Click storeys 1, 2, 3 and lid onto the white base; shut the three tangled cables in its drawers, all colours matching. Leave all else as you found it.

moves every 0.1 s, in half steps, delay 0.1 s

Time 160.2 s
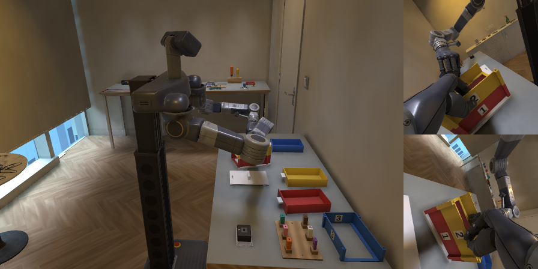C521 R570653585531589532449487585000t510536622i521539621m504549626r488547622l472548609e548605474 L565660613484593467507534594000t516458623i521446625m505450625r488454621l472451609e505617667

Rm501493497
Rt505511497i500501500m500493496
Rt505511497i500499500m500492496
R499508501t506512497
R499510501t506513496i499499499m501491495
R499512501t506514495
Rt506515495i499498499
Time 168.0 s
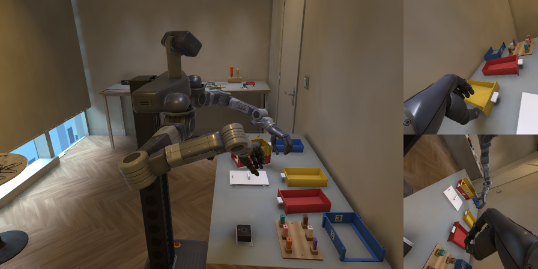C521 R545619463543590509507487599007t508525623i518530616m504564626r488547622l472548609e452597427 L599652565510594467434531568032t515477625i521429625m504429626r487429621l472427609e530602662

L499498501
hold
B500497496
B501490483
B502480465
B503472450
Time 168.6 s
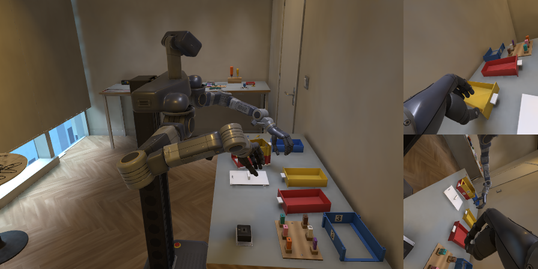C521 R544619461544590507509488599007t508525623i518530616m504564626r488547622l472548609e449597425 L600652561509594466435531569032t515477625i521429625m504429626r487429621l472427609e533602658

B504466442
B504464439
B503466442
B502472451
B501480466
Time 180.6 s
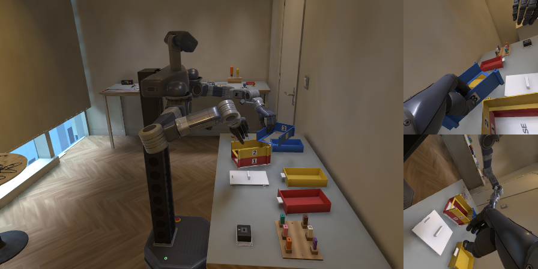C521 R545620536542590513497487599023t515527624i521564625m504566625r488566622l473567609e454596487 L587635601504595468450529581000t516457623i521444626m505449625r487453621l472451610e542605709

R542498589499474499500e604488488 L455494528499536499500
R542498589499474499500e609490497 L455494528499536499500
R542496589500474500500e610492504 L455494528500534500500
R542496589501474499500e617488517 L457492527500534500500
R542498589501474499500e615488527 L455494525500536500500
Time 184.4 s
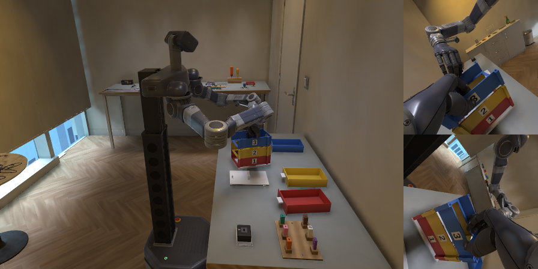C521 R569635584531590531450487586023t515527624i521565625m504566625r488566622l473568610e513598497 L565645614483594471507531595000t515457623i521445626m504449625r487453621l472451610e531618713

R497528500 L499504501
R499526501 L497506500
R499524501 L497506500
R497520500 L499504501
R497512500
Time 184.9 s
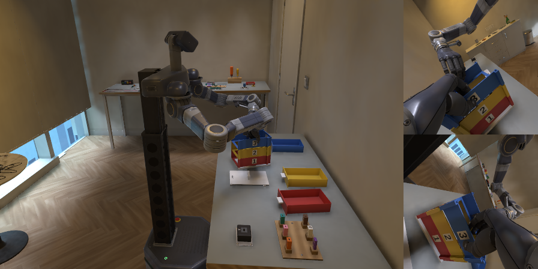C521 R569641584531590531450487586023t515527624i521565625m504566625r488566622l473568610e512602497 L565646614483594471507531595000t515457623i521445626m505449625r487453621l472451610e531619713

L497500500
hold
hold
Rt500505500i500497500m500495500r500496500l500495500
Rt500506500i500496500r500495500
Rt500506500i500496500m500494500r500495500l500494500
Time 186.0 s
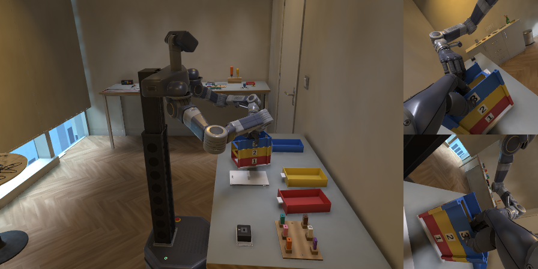C521 R569644584531590531450487586007t515536625i521559625m504556626r488558622l472558610e512603498 L565647614483594471507531595000t515457623i521444626m505449625r487453621l472451610e531619713

Rt499500500i500495500r500495500l500497500
Rt502520492i499490496m500495497r500495500l500497500
Rt505538478i498481490m501490494
Rt509550463i498473483m501486490
Rt508547465
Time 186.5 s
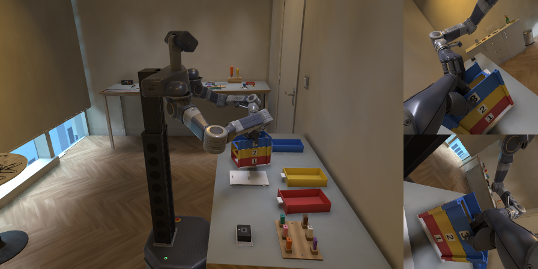C521 R569644584531590531450487586000t516540624i521555626m504551626r488551622l472552609e512603498 L565647614483594471507531595000t515457623i521444626m505449625r487453621l472451610e531619713

Rt507546466i497471483m500484490r500498499l500499500
R496500501t506544468r501491496 L497500500
R497502503 L497502500t501457471
R497504503 L497504500
R497506503r502496498e506496503 L497506500
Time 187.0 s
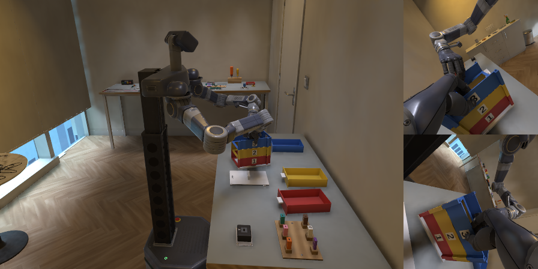C521 R569644584531590531450488586000t516543623i521556625m505552625r487548622l472550609e512604498 L565647614483594471507531595000t515457623i521445626m505449625r487453621l472451610e531620713

R497508503501500501500 L497508500
L499510499
R498510504r502492496 L499510499501500499500
hold
L497510500500500500500
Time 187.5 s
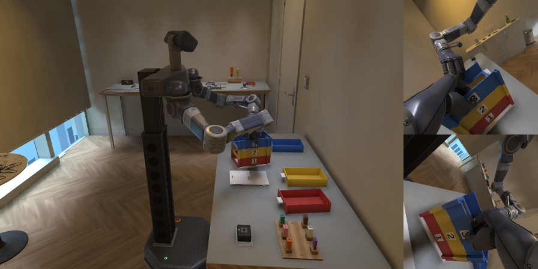C521 R570645584531590532450487585000t516543623i521556625m505552625r488549622l472550609e512603498 L565647614484594471507531595000t516457623i521445626m505449625r487453621l472451610e531620712

L497510500
hold
hold
R497504503t503534480i499479490m500488494r500495497 L497506500t500468482i498526486m500512493r501503499
R497502503t501511496i500494498m500496499r500498499 L497504500t499490496i500508497m500504498r500501500
R497500503t500499500i500501500m499501500r500501500l500501500 L497502500t500501500i500499500m499499500r500499500l500499500
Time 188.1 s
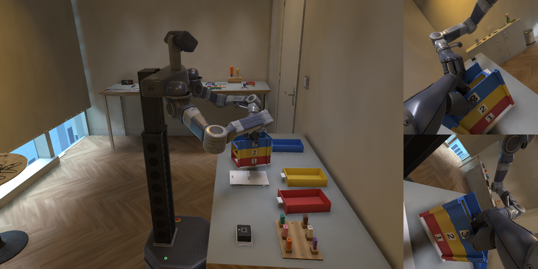C521 R570644584531590532450487585000t517543623i521556625m507552625r488549622l472550609e512603498 L565647614484594470506531595000t516458624i521445626m507449625r487452621l472451610e530620713

R496500501t500498500i500502500m499502500r500502500l500503500 L496500501t499502500i499498500m498498500r500497500l500497500
R496500501t500498500i499503500m500503500r500504500l500504500 Lt499503500i499497500m499497500r500496500l500496500
R496496501t500496500i500504500m500505500r501506500l499506500 L496498501t499504500i500496500m500495500r500495500l499494500
R497478500t499489500i500509500m499511500r501511500l499511500 L497480500t499514499i500487499m499486499r500484500l500486500
R497458500t499487500i500506500r500509499l500513500 L499460501t499516500i500485499m499484499l500484500e513476505
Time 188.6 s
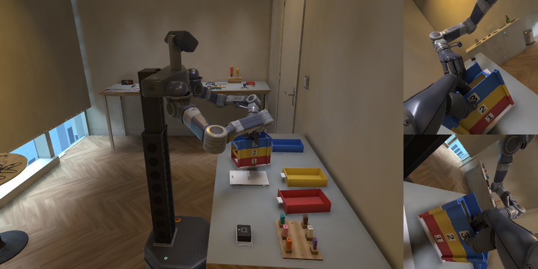C521 R569644584530590532450487585006t516538624i521560625m506557625r488554622l472556609e512603498 L565647614484594471507531595006t516463624i521440626m505444625r487447621l472446609e530620713

R497454494500506500500t499492501i500504500m499507500r499510500l501509500 L497446506i500491500m499487500r500484500l500486500e512468508
R498462489500514500500r499507500l501506500 L494442514500500497500l500490500e505470512
R496474484500524500500m499501500 L489452541502500490500l501494500e482478528
R495484483500532500500 L486464570505498482500e456482547
R495488483500534500500 L484472589505498476500t500500501e437492550
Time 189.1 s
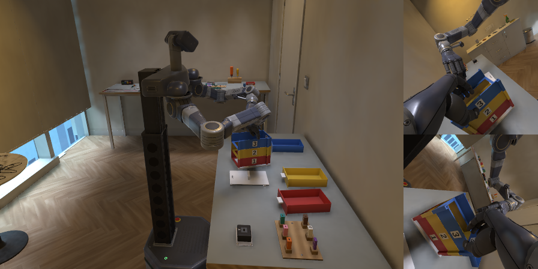C521 R569634581534590527462487592023t515528625i521566625m504566625r488566621l472568609e509598494 L564633620489595472508529595034t515478624i521428626m504429625r487429621l472427610e530613717

R495490483500534500500 L484476594504498475500e426494550
R496492481500536500500 L484478594505498476500
R497494479501536501500e461476482 L482480596505498476500
R497494476501536501500e462468483 L484480594505498476500
R498494477500536500500e469458488 L484480594505498476500
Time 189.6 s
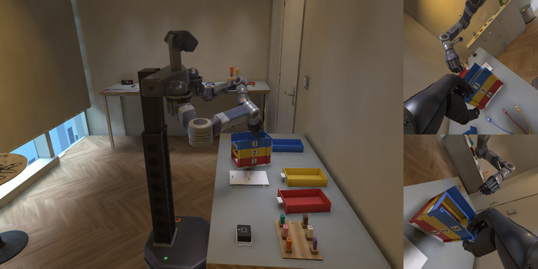C521 R569632575540590515495486599023t515528625i521566625m504566625r488566621l472568609e498592489 L561627647513596476512523597034t515477625i521429626m504429625r487429621l473426610e509612730

R497494479500536500500 L482480596505500476500
R498492480500536500500 L484480594506500478500e426506509
R498494480500534500500 L487480589506498478500e435502503
R496494481500530500500 L487482580505498479500e443506498
R498496486500522500500 L489488559503498486500e462506497
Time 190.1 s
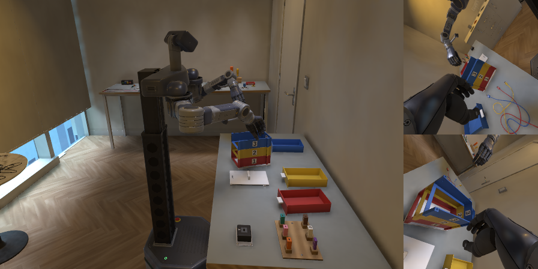C521 R569630569543590501526486596023t515528625i521566625m504566625r488566621l472568609e490578486 L558622671534592480514516598034t515477625i521429626m504429625r487429621l473426610e487614733

R497496491500514500500 L493492537503500492500e477502499
R499498496500508500500 L497496517502500496500
L498498504
hold
hold
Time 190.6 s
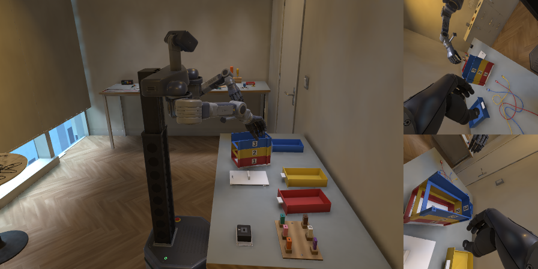C521 R569630567542590496538486592023t515528625i521566625m504566625r488566621l472568609e489571487 L557620680541589482515513598034t515477625i521429626m504429625r487429621l473426610e481615732

hold
hold
Re499518496
Re499538493
Re497544491
Re502538496
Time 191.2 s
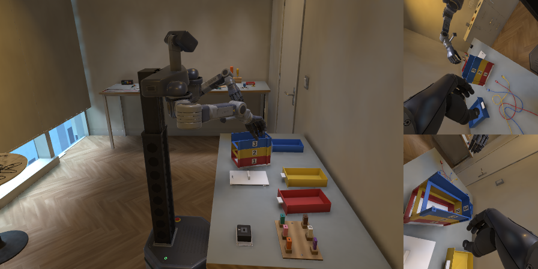C521 R569630567543590496538486592023t515528625i521566625m504566625r488566621l472568609e489575487 L557620680541589482515513598034t515477625i521429626m504429625r487429621l473426610e481615733

L497500500
hold
hold
hold
B499500500
B491500500
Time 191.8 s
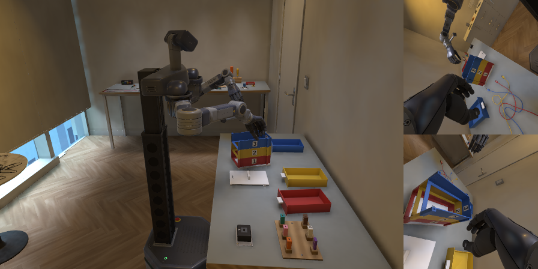C521 R569630567543590496538486592023t515528625i521566625m504566625r488566621l472568609e489580486 L557620680541589482515513598034t515477625i521429626m504429625r487429621l473426610e481615732

B477501501
R489496500501500499500 B468501501
B471501501
B484501501
hold
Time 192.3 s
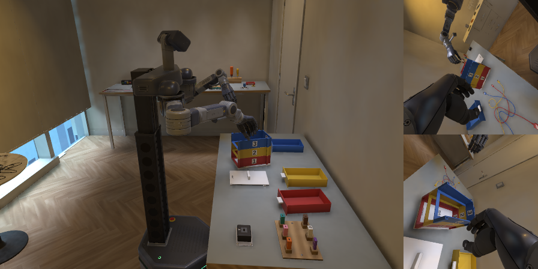C521 R556629569543590497537486592023t515528625i521566625m504566625r488566621l472568609e476580487 L544619682541589482515513598034t515477625i521429626m504429625r487429621l473426610e468615734

R523510498
hold
hold
hold
hold
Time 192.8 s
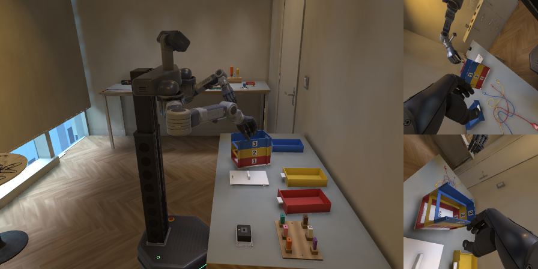C521 R558630569542591497537486592023t515528625i521566625m504566625r488566621l472568609e477580488 L546620682540590482515513598034t515477625i521429626m504429625r487429621l473426610e468615734

hold
hold
hold
R499506496500508500500t500498500i500502500m500502500r500502500l500502500
R493512490500516500500t500495500i500505500m500505500r500505500l500505500
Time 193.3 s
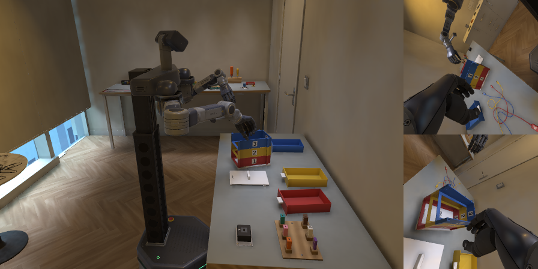C521 R557630569543590497537486592023t515528625i521566625m504566625r488566621l472568609e477580488 L545620683541590482515513598034t515477625i521429626m504429625r487429621l473426610e468615734

R493520484500522500500m500505500
R496528481500530500500
R498530480500534500500
R499530479500534500500
R499532479500534500500e503560503
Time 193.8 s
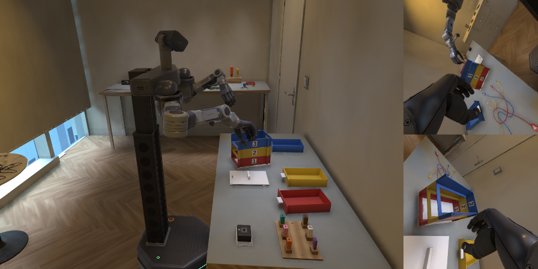C521 R556636565540591487558486580033t515523625i521570625m504571626r488571621l472573609e476584487 L544620683541589482515513598034t515477625i521429626m504429625r487429621l473426610e468615734

R499532479500536500500e505562506
R498530480500536500500e508560509
R498530477500534500500
R498532477500534500500
R499532479500536500500
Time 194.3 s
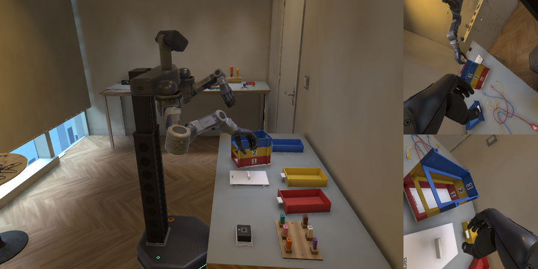C521 R556645558533591475581486557033t515523625i521571625m504571626r488571621l472573609e476601489 L544620683541589482515513598034t515477625i521429626m504429625r487429621l473426610e468615734

R499534482500536500500
R499536484500532500500
R499542484499526501500
R498546486499518501500e501530513
R497542491e494520508
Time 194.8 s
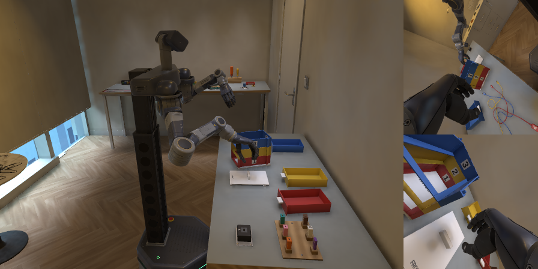C521 R556656553523591466595486528033t515523625i521571625m504571626r488571621l472573609e479615495 L544620683541589482515513598034t515477625i521429626m504429625r487429621l473426610e468615734

R499534496500502500500e493514504
R499520499e496506501
hold
hold
hold
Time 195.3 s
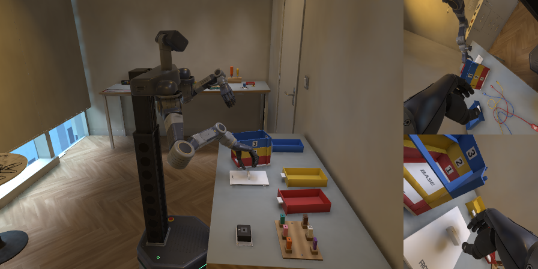C521 R556663552522591465596487525033t515523625i521571625m504571626r488571621l472573609e477618496 L544620683541589482515513598034t515477625i521429626m504429625r487429621l473426610e468615734

hold
hold
R497498497
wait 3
R499516499t500508500i500496500m500495500r500495500l500495500
R499532499
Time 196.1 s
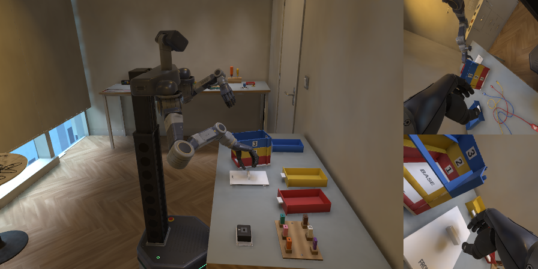C521 R556664552522591465596487525033t515523625i521571625m504571626r488571621l472573609e477618496 L544620683541589482515513598034t515477625i521429626m504429625r487429621l473426610e468615734

R499540499i500495500m500494500r500495500l500495500
R497542500t500506500i500495500m500494500r500495500l500495500
R497538500t500505500i500495500m500494500r500495500l500495500
R497528500t500505500i500495500m500494500r500495500l500495500
R497514500t500506500i500495500m500494500r500495500l501495500
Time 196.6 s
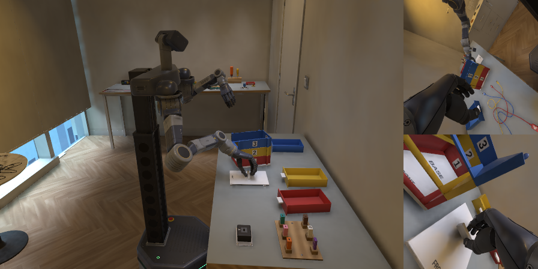C521 R556674552522591465596487525014t515534625i521563625m504561626r488563621l472564609e475623498 L544620683541589482515513598034t515477625i521429626m504429625r487429621l473426610e468615734

Rt500501500i501500500m500494500r500495500l501496500
Rm500494500r500495500l500496500
Rt501513496i500493498m500497498r500494500l500494500
Rt504534484i499481493m501492495
Rt508549469i498472487m501487492
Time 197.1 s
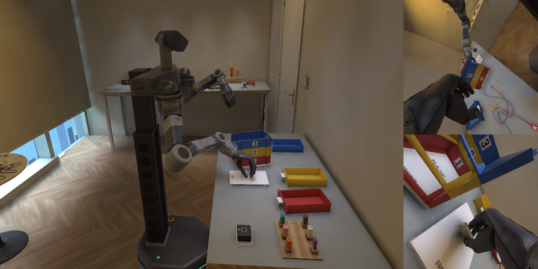C521 R556676552522591465596487525009t515536625i521561625m504557626r487555622l472557609e474624498 L544620683541589482515513598034t515477625i521429626m504429625r487429621l473426610e468615734

Rt508550465i498470485m501484491
Ri498469485r501492496
Rt507547467m501483491
Ri498469484
Ri499468483r501495498
